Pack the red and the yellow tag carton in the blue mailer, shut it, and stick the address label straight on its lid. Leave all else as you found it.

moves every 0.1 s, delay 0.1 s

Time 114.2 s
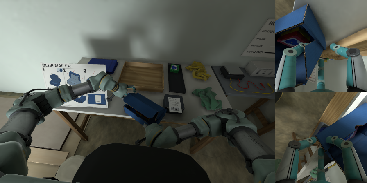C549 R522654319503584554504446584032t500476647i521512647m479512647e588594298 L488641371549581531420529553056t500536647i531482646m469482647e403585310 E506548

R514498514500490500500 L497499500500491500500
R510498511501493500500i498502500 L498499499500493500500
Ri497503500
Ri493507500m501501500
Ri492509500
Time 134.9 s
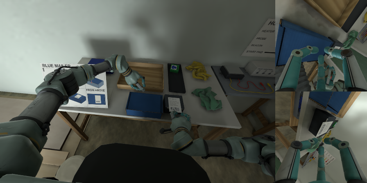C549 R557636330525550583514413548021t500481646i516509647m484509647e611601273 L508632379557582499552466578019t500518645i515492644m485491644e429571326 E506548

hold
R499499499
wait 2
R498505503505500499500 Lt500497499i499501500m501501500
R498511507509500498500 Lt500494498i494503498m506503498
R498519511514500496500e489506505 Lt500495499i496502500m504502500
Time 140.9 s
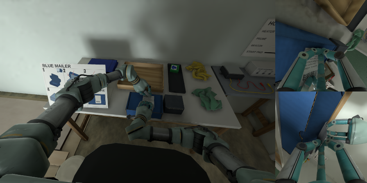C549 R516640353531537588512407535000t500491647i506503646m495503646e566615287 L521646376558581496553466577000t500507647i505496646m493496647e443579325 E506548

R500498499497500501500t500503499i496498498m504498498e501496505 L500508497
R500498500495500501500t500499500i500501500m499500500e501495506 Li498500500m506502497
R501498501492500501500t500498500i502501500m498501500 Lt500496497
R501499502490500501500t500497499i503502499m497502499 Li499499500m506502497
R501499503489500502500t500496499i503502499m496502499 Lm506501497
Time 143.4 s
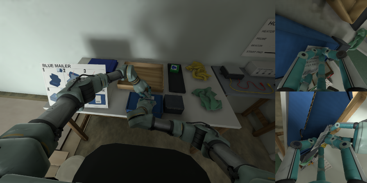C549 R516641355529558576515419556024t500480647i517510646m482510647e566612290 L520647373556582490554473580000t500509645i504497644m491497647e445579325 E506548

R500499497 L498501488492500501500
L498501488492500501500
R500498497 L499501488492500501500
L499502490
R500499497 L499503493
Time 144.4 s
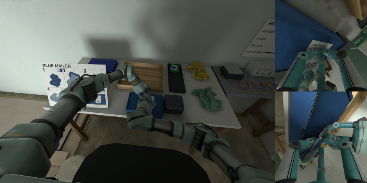C549 R516641354529558576515419556026t500477647i517510646m482510647e567613289 L520647369555581482554482582000t500509645i502496643m490497647e447579325 E506548

R500498495 Lt500488495i491506495m516508491
R499498494 Lt500488495i490507494m516507491
R499498494t500502499 Lt500488495i490508494
R499499494 Lm517507491
R499499494
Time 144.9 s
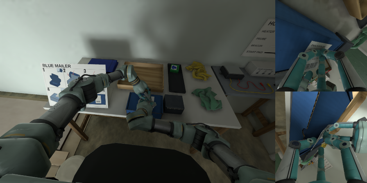C549 R516641352529558576515419556026t500478647i517510646m482510647e567613289 L520647369556581482553482582000t500506646i501495644m491498647e447579325 E506548

R499498494 Lt500488494i490510493
R499498494
R499498494t500502500
R499498494 Lm518508490
R499498494 Li489511493
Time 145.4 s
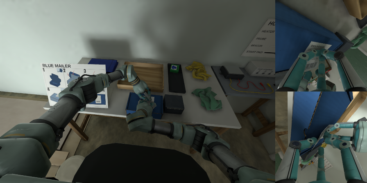C549 R516641351529558576515419556025t500479647i517510646m482510647e566614289 L520647369556581482553481582000t500505646i501495645m491497647e446579325 E506548

R499498494
R499498494t500501499 Lt500488494
R499498494
R498498494
R498499493t500501498
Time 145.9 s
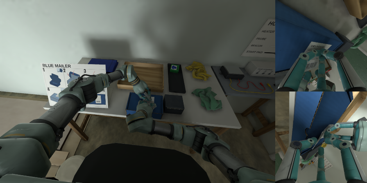C549 R516641350529558576515418556025t500479647i517510646m482510647e566614288 L520647369556581481554482582000t500505646i501494645m491498648e447579325 E506548

R498499493
R498499493
R499498494t500501500
R500499497t500500501
R500499497
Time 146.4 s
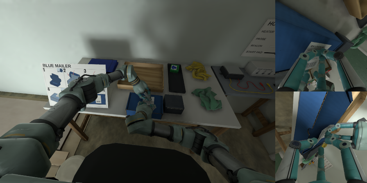C549 R515641349529558576515419556024t500480646i517510646m482510647e566616287 L520647370556581482553481582000t500505646i501495645m491498648e447579326 E506548

R500499497
R500499496
hold
R501499497
hold
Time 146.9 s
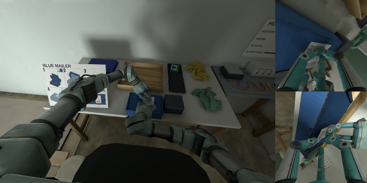C549 R515641348529558576515419556024t500480646i517510646m482510647e566616286 L520647370556581482553481582000t500505646i501494645m491498648e447579325 E506548

hold
hold
R497492490 L500504497501500501500
R497483480 L500501496502500501500
R506474471e498517479 L499501492500501501500
R522469468e507520471 L498501488497500501500
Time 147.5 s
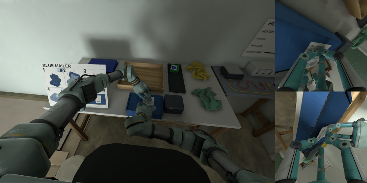C549 R515639345529558576515419556024t500480646i517510646m482510647e564618284 L520647369556581482553481582000t500505646i501494645m491498648e446579325 E506548

R538467470e515522463 L498501484
R547468472500500500500e516524457 L498502481497500501500m518507489
R548470475e514521457 L498502480
R543474478e510517463 L497502480
R530482485e506510476 L496502481
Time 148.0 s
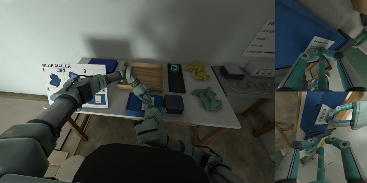C549 R527627333528559576515419557024t500480646i517510646m482510647e568627269 L519647365556581480554483583000t500506647i501495645m491498648e441580325 E506548

Re503505488 L496502481
L496502481
L497502481
L497501481
L497501480
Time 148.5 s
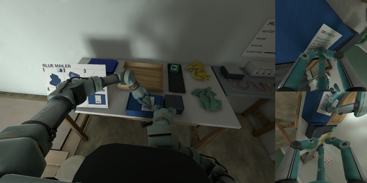C549 R535623330528559576515419557024t500480646i517510646m482510647e569630262 L518647358556581480554483583000t500506647i501495646m491498648e435581324 E506548

L497501480
L497502481
L498502486
L498503491
L499503495
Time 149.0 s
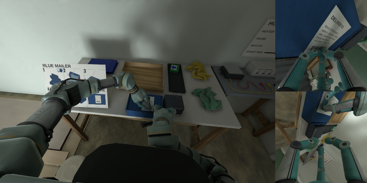C549 R535623330528558576515419557024t500480646i517510646m482510647e569630262 L517647352556581480554483583000t500506647i501495646m491498648e430582323 E506548

L499501497
L496491497
L492479496
L482465498t500491495i493508494m514505492
L472457499t500498498i501503498m507500496
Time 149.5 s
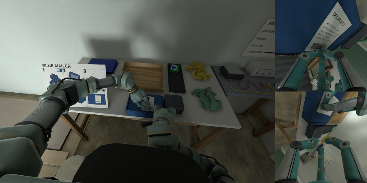C549 R535623330528558576515419557024t500480646i517510646m482510647e569630262 L516645351555581480554484583000t500506647i501495646m491498648e428581322 E506548

L459459501t500506500i509499501m498496499
L451464501t500503500i506500501m501497499
L446470502t500508500i510498501m496495499
L445472503t500504500i504498501m498498500
R501499499 L448475503t500508500i507496500m493496500
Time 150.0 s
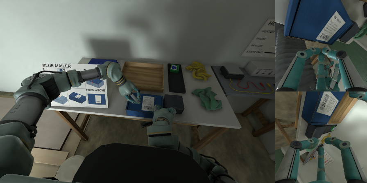C549 R535623330528558576515419557024t500480646i517510646m482510647e569630262 L499630352555581480554483583008t500512647i510494646m490494646e413571321 E506548

L455477502
L469484501
hold
L495496499
hold
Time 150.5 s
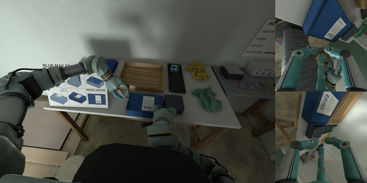C549 R535623330528558576515419557024t500480646i517510646m482510647e570630262 L485624353555581480554484583021t500519647i515491646m484491647e401566317 E506548

hold
hold
R503508500500493501500t500496500i504502500m497502499
R505518500499486501500
R509528500498480501500i503502500m497502500
R511532500497477502500
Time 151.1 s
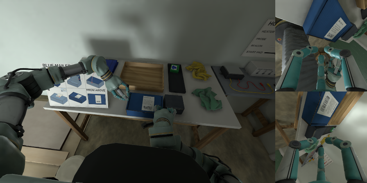C549 R535625330524558577512419557029t500477646i520511646m481511646e576628263 L484624353555581480554484583021t500519647i516491646m484491647e401566317 E506548

R512533500496475502500e584449512
R511534500496474503500e576446508
R510534500496474502500e566449503
R510535500496474502500e555454498
R508535503497477502500e540463497
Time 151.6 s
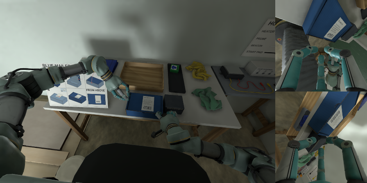C549 R538639331497562578494422562032t500476646i521512646m479512647e606611266 L484624353555581480554484583021t500519647i516491646m484491647e401566317 E506548

R505536507497480502500
R501534511498487502500
R497530515
R492521517
R488512519
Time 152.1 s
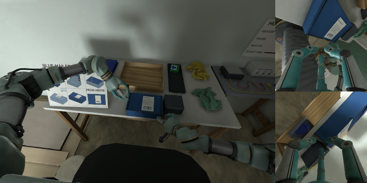C549 R539653334478564573481423561032t500476646i521512646m479512647e616602265 L484624353555581480554484583021t500519647i516491646m484491647e401566317 E506548

R483504520
R479500521
R476499521e477504524
R475499521m501500500e476503525
R475499521
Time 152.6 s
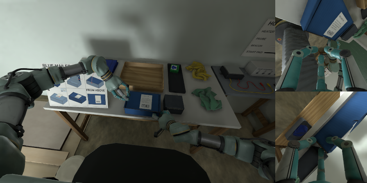C549 R532656342477564573481423561032t500476646i521512646m479512647e609605272 L484624353555581480554484583021t500519647i516491646m484491647e401566317 E506548

R476499520
R483498514
hold
R497498502
hold
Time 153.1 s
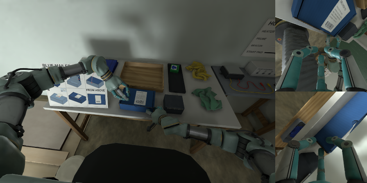C549 R524656349477564573481424562032t500476646i521512646m479512647e601606278 L484624353555581480554484583021t500519647i516491646m484491647e401566316 E506548

hold
hold
R503495490
R506490481
R511479473
R513469471e521490490
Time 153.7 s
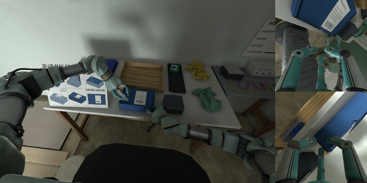C549 R525655348477564573481424561032t500476646i521512646m479512647e602606277 L484624353555581480554484583021t500519647i516491646m484491647e401566316 E506548

R516460471e524485492
R516456473e524482494
R516456474e522483494
R514460477e519484495
R510471483
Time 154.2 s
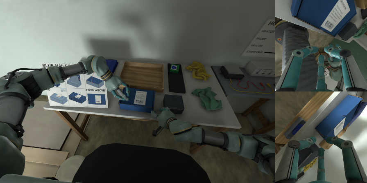C549 R530641337477564573481423561032t500476646i521512646m479512647e611601274 L484624353555581480554484583021t500519647i516491646m484491647e401566317 E506548

hold
R502493496
hold
hold
hold
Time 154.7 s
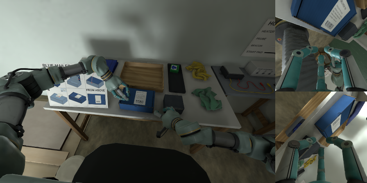C549 R533634333477564573481423561032t500476646i521512646m479512647e614598272 L484624353555581480554484583021t500519647i516491646m484491647e401566317 E506548

hold
hold
hold
hold
hold
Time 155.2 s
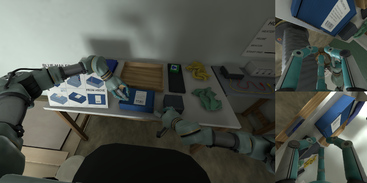C549 R533634333477564573481423561032t500476646i521512646m479512647e614598272 L484624353555581480554484583021t500519647i516491646m484491647e401566317 E506548

hold
hold
hold
hold
hold
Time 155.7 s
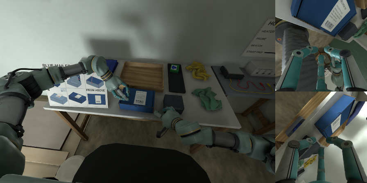C549 R533634333477564573481423561032t500476646i521512646m479512647e614598272 L484624353555581480554484583021t500519647i516491646m484491647e401566317 E506548

done
